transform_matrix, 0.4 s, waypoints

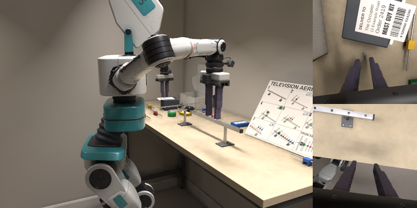R 400 -299 181, 0 0 -100, 35 -94 0, 46. L 298 699 69, 0 0 -100, -88 -48 0, 24. Base. Camera 119 -1351 452, 5 98 -21, 100 -6 -1
right matrix: 0.937 0.351 -0.003 0.400 0.351 -0.937 0.003 -0.299 -0.001 -0.004 -1.000 0.181; gripper: 0.046
left matrix: 0.475 -0.880 0.003 0.298 -0.880 -0.476 -0.003 0.699 0.004 -0.001 -1.000 0.069; gripper: 0.024
base: 0.000 0.000 0.000

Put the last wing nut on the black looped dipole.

right matrix: 0.937 0.351 -0.003 0.400 0.351 -0.937 0.003 -0.300 -0.002 -0.003 -1.000 0.181
left matrix: 0.516 -0.856 -0.004 0.298 -0.856 -0.516 0.008 0.701 -0.009 -0.001 -1.000 0.021
